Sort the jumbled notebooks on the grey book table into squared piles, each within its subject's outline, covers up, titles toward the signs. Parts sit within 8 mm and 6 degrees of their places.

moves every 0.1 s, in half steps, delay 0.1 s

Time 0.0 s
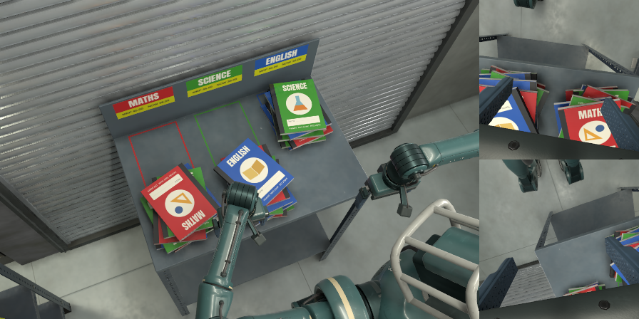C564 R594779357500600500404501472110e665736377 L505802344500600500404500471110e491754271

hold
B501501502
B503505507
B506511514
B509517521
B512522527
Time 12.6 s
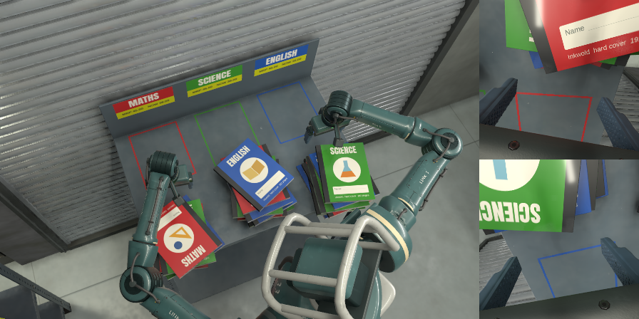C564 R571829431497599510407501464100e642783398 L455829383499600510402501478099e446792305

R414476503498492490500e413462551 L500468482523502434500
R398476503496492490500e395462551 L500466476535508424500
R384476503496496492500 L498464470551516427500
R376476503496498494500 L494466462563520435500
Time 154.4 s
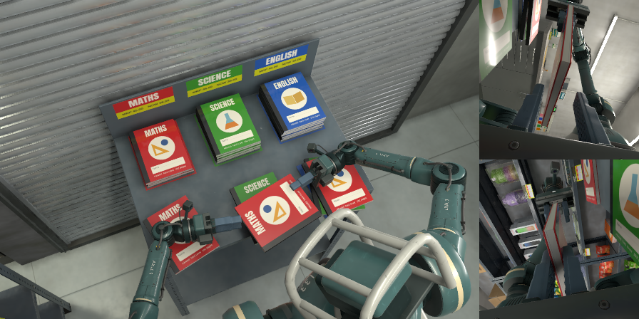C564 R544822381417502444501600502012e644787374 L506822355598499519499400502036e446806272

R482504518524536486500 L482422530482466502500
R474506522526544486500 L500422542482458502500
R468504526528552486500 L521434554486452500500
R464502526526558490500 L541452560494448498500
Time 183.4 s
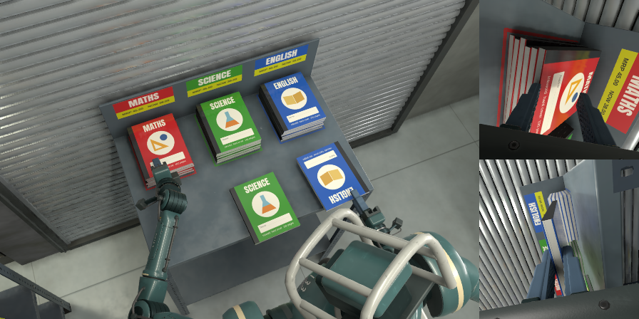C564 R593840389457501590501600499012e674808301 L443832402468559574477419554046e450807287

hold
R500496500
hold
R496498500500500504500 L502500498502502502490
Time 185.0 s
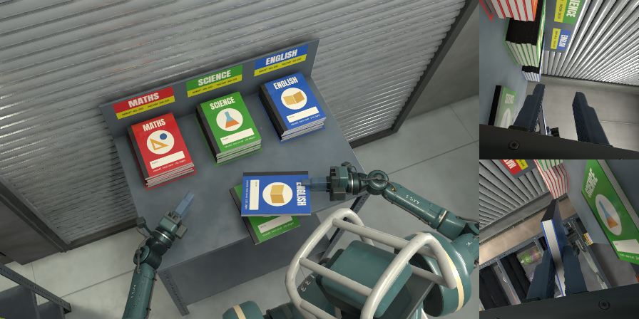C564 R549824385401511492512597479012e664809339 L473824374558494581503400491036e442801259

R460472480526434524500e397526563 L575480439496576498500
R472478484522450522500 L573484449490572502500
R486486490512472516500 L572486461486562506500
L572488475488548510500
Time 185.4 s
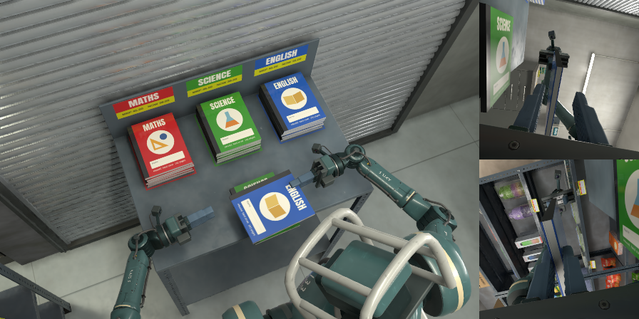C564 R542819381413501451500600501012e643815353 L489821361591495541497400496036e439796267

L570492493494528508500
L564496509498510502500
R500500500496500500500 L556498515
L548500515500500500464
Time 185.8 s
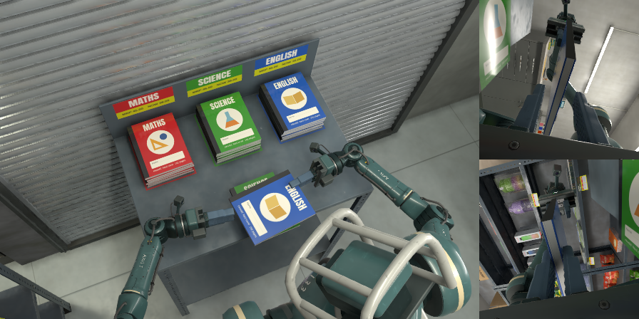C564 R542818381414500450500600501012e641815354 L503819360597500524500400501036e440796275

L534500510
L522500506
L510500502
L504500500
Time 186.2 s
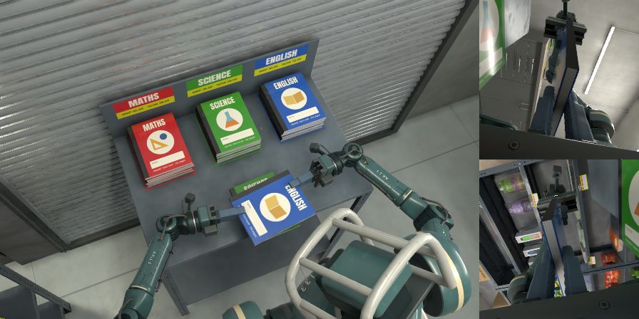C564 R542819381414500449500600500012e641815354 L510819362597500524500400501012e442798278

hold
hold
hold
R500500500500500500528
R504500502 L500500500
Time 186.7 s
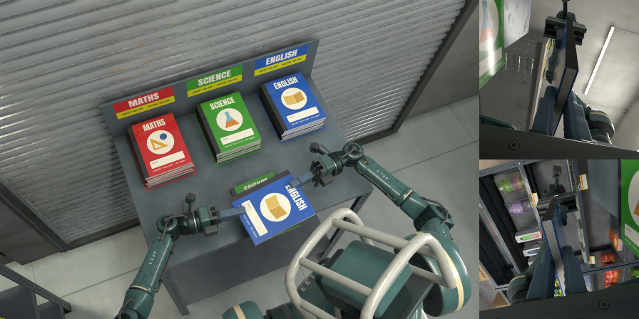C564 R542819381414500449500600500012e641815354 L510819362597500524500400501012e442798278

R508500504 L498498498
R514500508 L494498498
R528502516 L488498494
R544502524500502502496 L484498494502498498500
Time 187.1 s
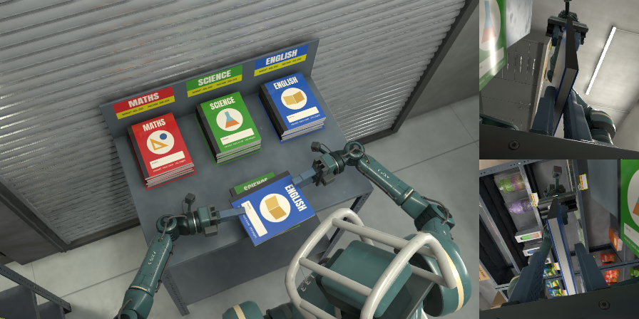C564 R544818382414500449500600501040e642815355 L509820362597501524501400501012e442798278

R562506531502516504500 L492500508506484504500
R576512533504534506500 L502502526510466510500
R576516529508546506500 L510500540514452512500
R562514521508554504500 L513500550518444512500
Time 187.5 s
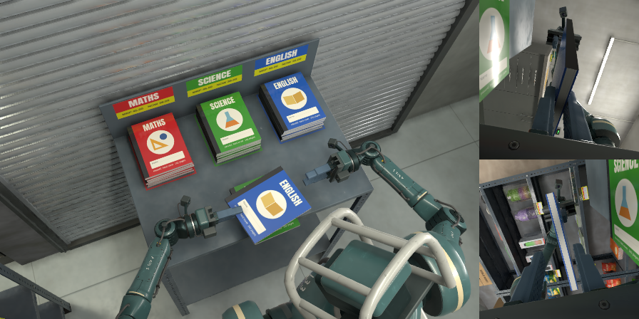C564 R556820388408498461497600502036e651813350 L508820364593504537506400497012e440797273

R532512506506560506500 L515502558518436510500
R502510490504562508500 L517500558514430506500
R474506478500566508500 L515498554510428500500
R458500470496568508500 L513496550508428494500
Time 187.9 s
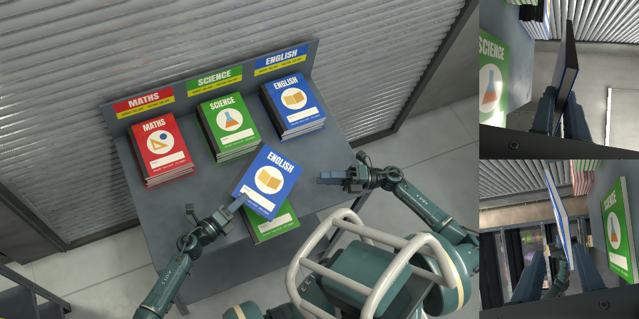C564 R564822390400495502495600509036e664814330 L511821376565505576518402492012e445805267

R446496465492566506500 L512494542504430484500
R436492465490564506500 L508494532500432478500
R426488469488560504500 L504494522498440474500
R424484477488552500500 L502494514498452474500
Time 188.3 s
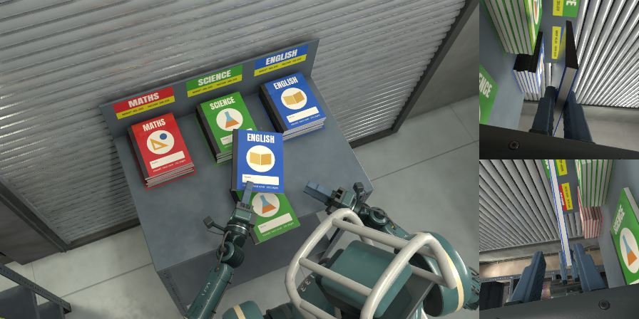C564 R552822383413492549494600507036e657824307 L513820385518501598512401498012e472828263

R424486489492540494500 L502496506500472484500
R428490501494528490500 L502498502
R438494519496514492500
R452500537
